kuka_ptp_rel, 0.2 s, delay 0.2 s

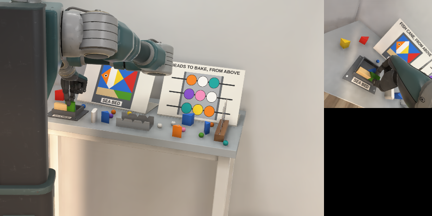R joints 65 36 -86 114 29 -94 98, 520 -68 60, 2 -1 -100, 93 -36 3, 6, tips 15 30 124, 16 57 126, 6 45 63, -10 43 56, -22 42 51. Torso joints 728. Base. Camera -1081 -189 606, 94 -12 -33, -11 -99 6

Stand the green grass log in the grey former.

PTP_REL {A1 0.36, A2 0.01, A3 0.39, A4 0.35, A5 0.48, A6 -0.53, A7 -0.20}
GRIP(17.2)
SET_thumb({thumb_x -0.7, thumb_y -8.5, thumb_z 0.0})
SET_index({index_x -0.9, index_y 11.1, index_z -0.3})
SET_middle({middle_x 0.0, middle_y -1.0, middle_z 4.1})
SET_ring({ring_x 0.1, ring_y -2.3, ring_z 3.2})
SET_little({little_x -0.6, little_y -0.6, little_z 1.1})
